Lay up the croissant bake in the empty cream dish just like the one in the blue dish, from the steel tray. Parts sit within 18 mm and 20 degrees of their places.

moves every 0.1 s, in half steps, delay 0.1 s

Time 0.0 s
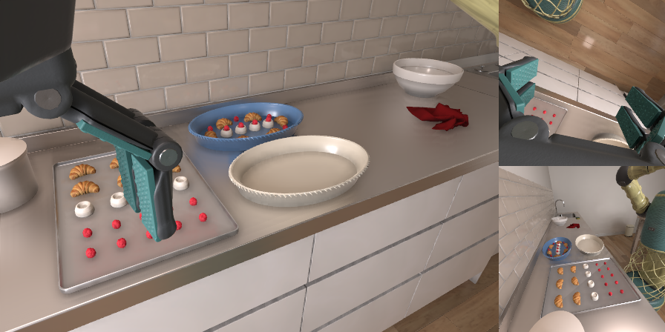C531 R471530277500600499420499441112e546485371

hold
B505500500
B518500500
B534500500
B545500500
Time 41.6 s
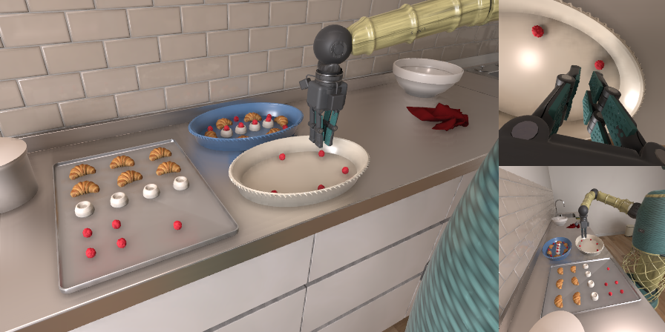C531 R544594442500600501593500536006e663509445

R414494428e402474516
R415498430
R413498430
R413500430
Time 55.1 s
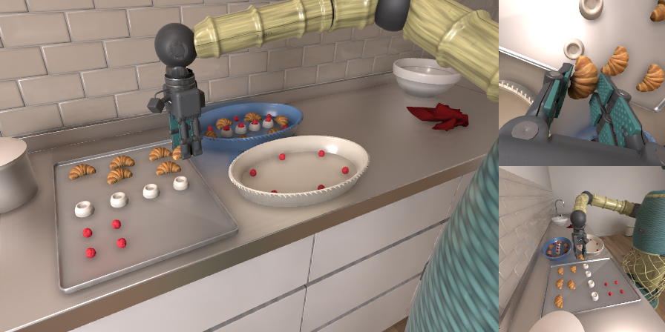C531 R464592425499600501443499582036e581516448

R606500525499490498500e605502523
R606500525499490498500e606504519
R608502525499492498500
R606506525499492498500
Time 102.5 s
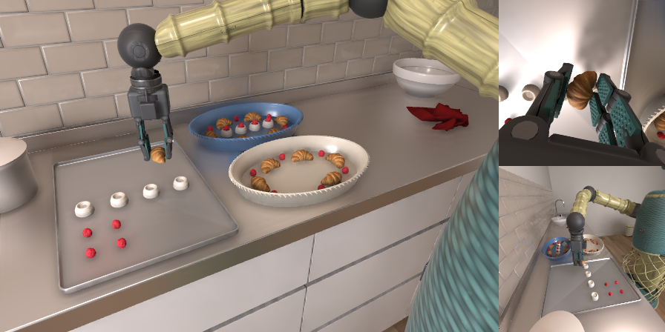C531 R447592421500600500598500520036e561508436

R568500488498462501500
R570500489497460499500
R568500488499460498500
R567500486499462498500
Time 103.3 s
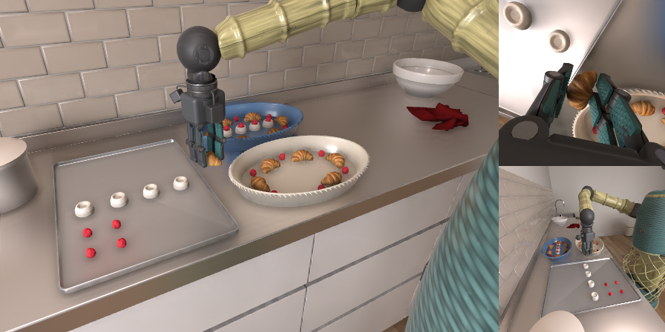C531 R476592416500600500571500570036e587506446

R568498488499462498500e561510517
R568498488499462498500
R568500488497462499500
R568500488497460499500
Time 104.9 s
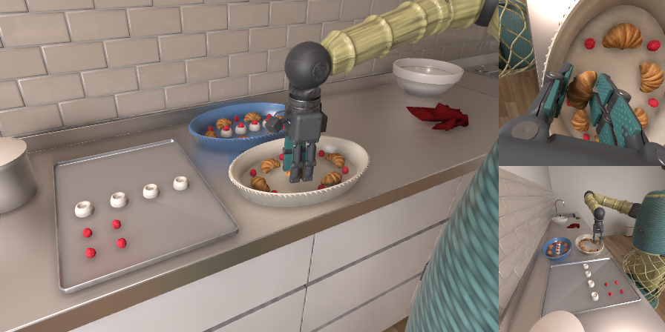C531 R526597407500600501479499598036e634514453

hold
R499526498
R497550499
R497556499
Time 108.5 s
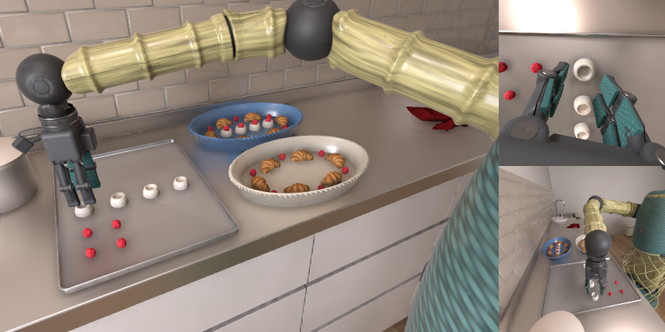C531 R412599390501600500479501598047e528525416

hold
hold
hold
R501500502
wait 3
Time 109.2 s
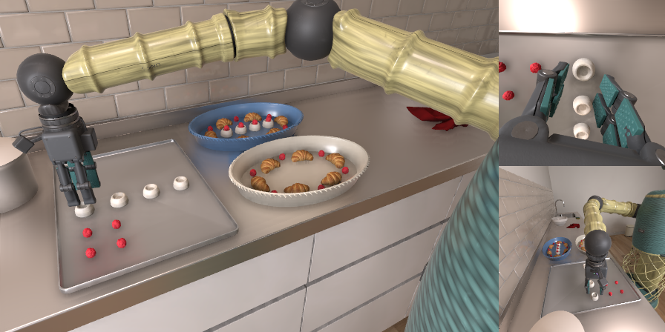C531 R413599390500600500479500598047e529525416

R502522499
R502544499
R500552500
R500540500
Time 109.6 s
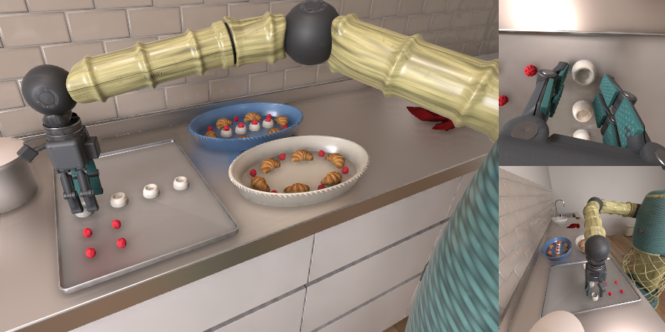C531 R413605390501600500479500598047e528527417

R499524498
hold
R500502500
R502500499501500502490
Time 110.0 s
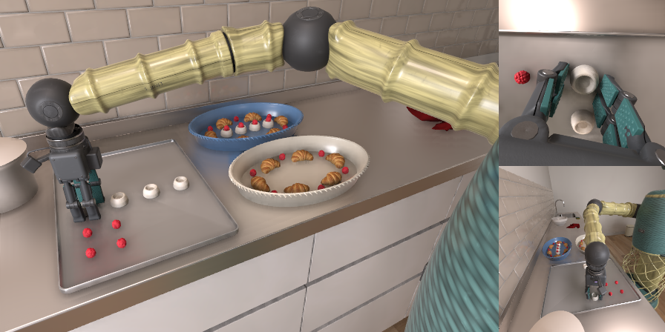C531 R413610390501600500479500598047e528530417

hold
hold
hold
R498496501
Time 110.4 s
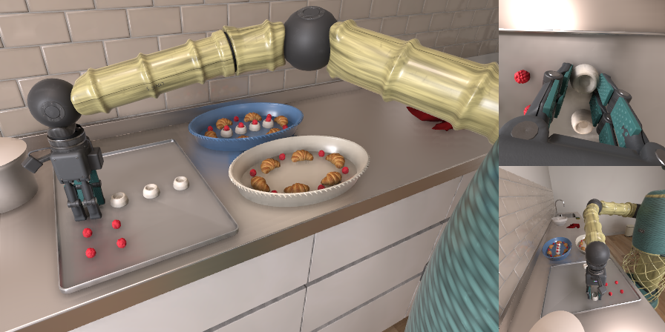C531 R413610390500600500479500598037e528530417

R500474500
R507448502
R530430509500498500500
R558430516499494498500
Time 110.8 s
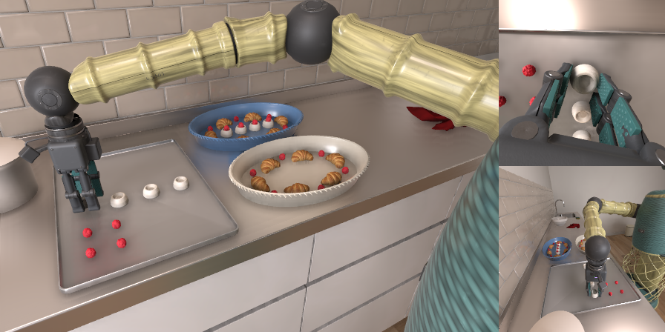C531 R414603390500600500479500598037e529527417

R585446526500494500500
R601468531500494500500
R608484533499492498500
R611494534499492498500e597488562
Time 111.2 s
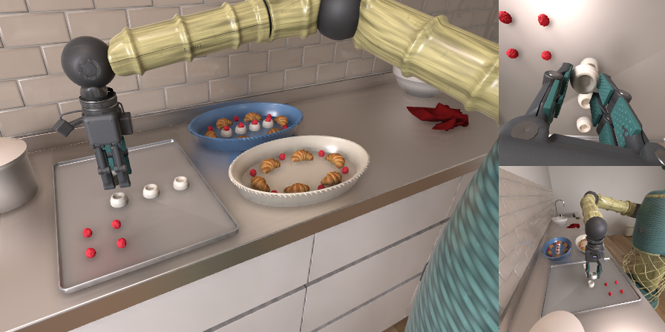C531 R432593396499600501475499597037e544517428

R611500534499494498500
R610502532499494498500
R610500532499492498500
R610500532499492498500
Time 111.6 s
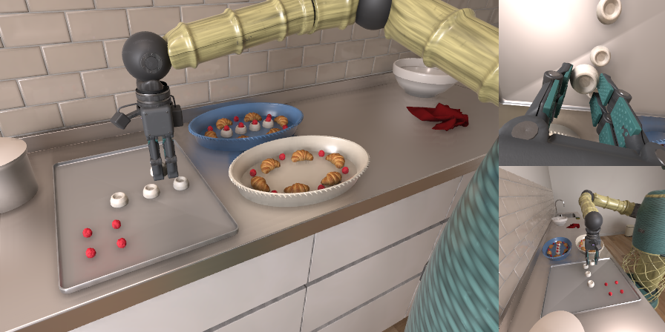C531 R455592403499600501470499595037e565514441

R613500534499494496500
R612502532499494496500e605506534
R612502532499494498500e612508532
R611502534497492499500
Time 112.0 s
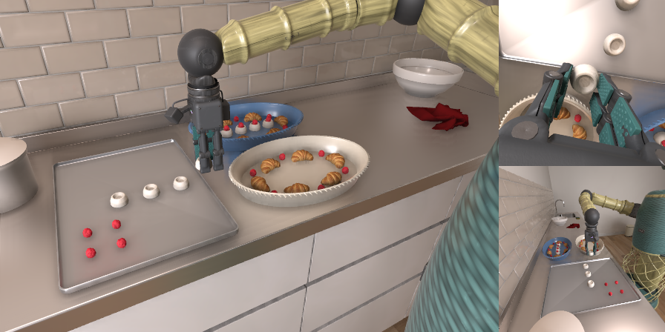C531 R479592411500600501465499594037e588513449

R611500534499492498500
R610500532499494498500
R610502532499494498500
R612506532499494498500e618516504
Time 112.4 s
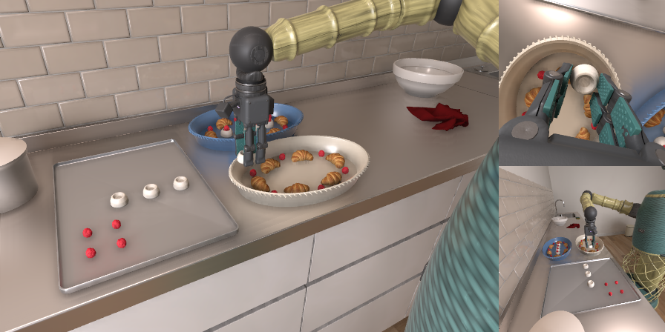C531 R502592418499600500460499592037e613514453

R610510530499494498500e616522501
R599512530499494498500e606522496
R573518522499494498500
R549522513
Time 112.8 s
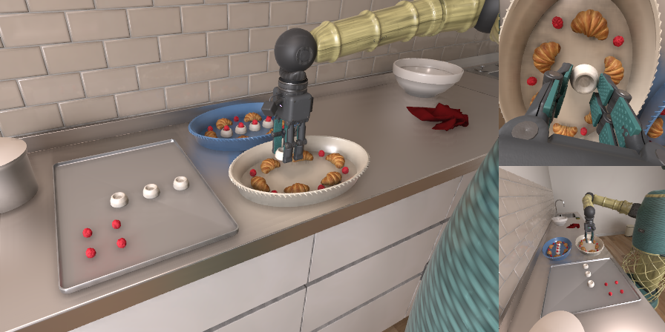C531 R524595425499600500456499590037e637518454

R521516506
R506506500
hold
hold
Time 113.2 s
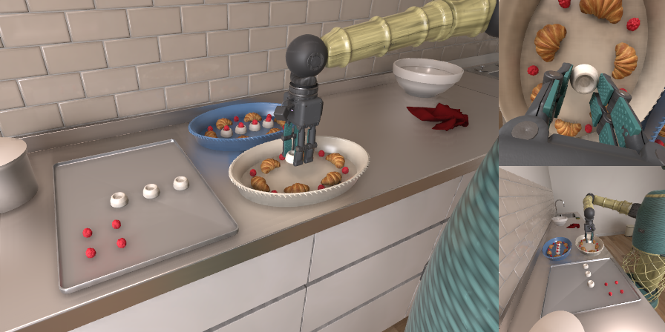C531 R529597426500600500455500589037e644520453

hold
R498500501
hold
R497500499
hold
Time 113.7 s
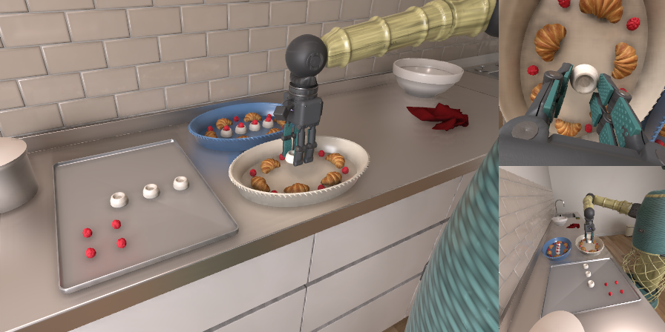C531 R528597426500600500455500589037e644520453

hold
R498498501500498500500
hold
R499514498
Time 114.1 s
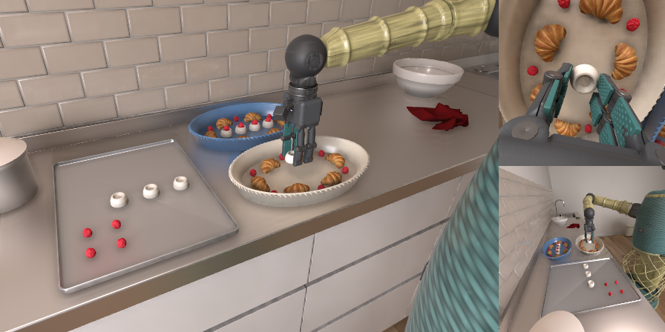C531 R528597426500600500455500589037e644520453

R499538498
R499552498
R500552500
R499538498
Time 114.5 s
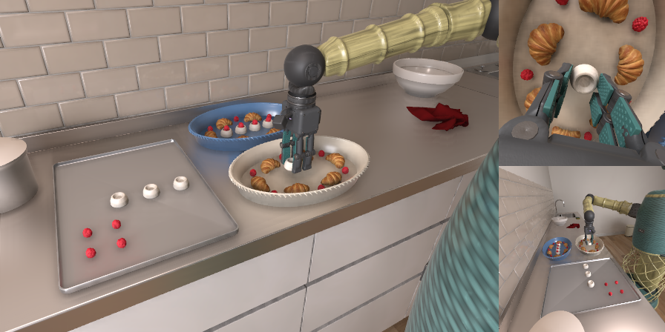C531 R528604426500600500455500589037e643522454

R499518498
R502506499500500500506
hold
R500500500
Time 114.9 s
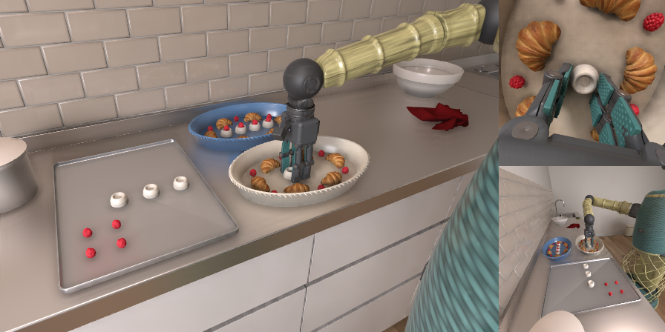C531 R528609426500600500454500589038e642524455

hold
R497486499e502498499
R499460498e505490496
R488440496e494476496
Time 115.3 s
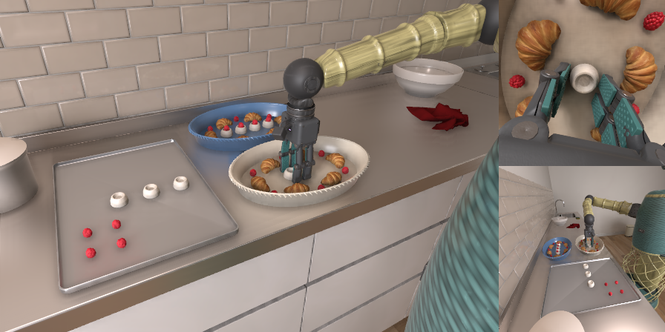C531 R528608426500600500454500589043e642524455

R465428491e472466497
R437438483499500498460e437464500
R411462475499500498460e406470502
R394482473502500499460e389480504
